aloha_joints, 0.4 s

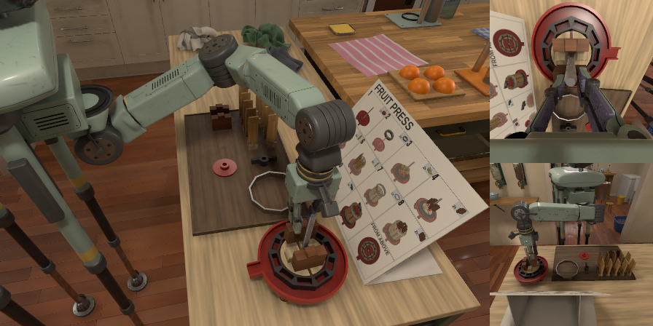R joints 3 114 84 86 66 97 9, 572 -407 153, 0 0 -100, -98 19 0, 22. Torso joints 619. Base. Camera 301 -699 702, 30 64 -71, 91 -42 0
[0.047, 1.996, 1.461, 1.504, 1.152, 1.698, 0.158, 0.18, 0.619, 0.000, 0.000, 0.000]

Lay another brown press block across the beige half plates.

[0.052, 1.986, 1.471, 1.508, 1.161, 1.687, 0.156, 0.00, 0.619, 0.000, 0.000, 0.000]
